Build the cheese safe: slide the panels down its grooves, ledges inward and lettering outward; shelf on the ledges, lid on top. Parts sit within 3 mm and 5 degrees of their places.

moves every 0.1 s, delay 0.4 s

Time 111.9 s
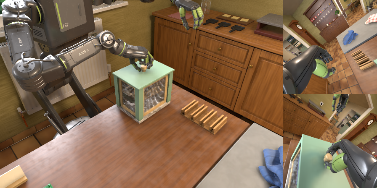C537 R499621458530595508592469522027t516526623i524569625m507568625r490543556l478541551e404593400 L555588493524594476433535566024t516473624i521434625m504434625r487433622l472431609e505574592

Rr500500502l500500502
Rt500490500
Rr500500502
Rr500500502l501500501
R497501500
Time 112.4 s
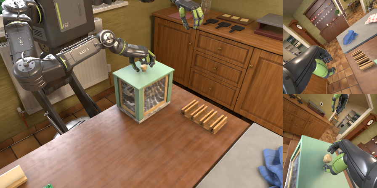C537 R500620459530595508592469523048t515515624i524578625m507578625r490542563l478540557e404593400 L555588493524594476433535566024t516473624i521434625m504434625r487433622l472431609e505574592

R497495500t500492501r500499501
R498486499l500499501
R497471499t500502501
R493462500t500508500e503478494
R483462499t500509500e496477491
R473468496e487480489
R469478495
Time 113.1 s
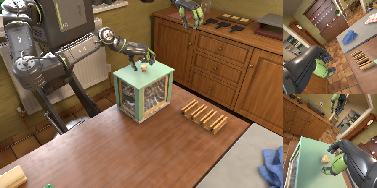C537 R499616458530595508592469522057t515506625i524578625m507578625r490540566l478539559e405591399 L555588493524594476433534566024t516473624i521434625m504434625r487433622l472431609e505574592

R471486496
R478493498
R486496499
R493498499
hold
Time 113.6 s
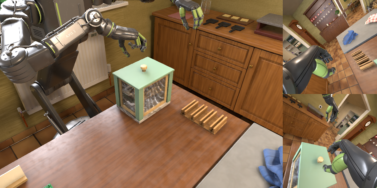C537 R488600457530595508592469522048t515515625i524578625m507578625r490540566l478539560e400581394 L555588493524594476433535566024t516473624i521434625m504434625r487433622l472431609e505574592

hold
hold
hold
hold
hold
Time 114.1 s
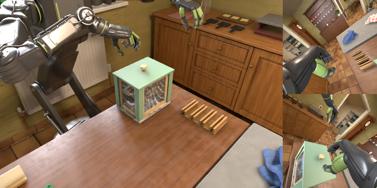C537 R483599456530595508592469522048t515515625i524578625m507578625r490540566l478539560e395580393 L555588493524594476433534566024t516473624i521434625m504434625r487433622l472431609e505574592

hold
hold
hold
hold
hold
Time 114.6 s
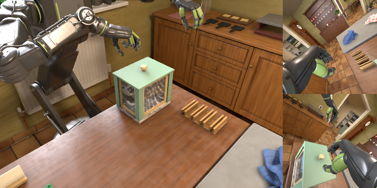C537 R483599456530595508592469523048t515515625i524578625m507578625r490540566l478539560e395580393 L555588493524594476433535566024t516473624i521434625m504434625r487433622l472431609e505574592

done
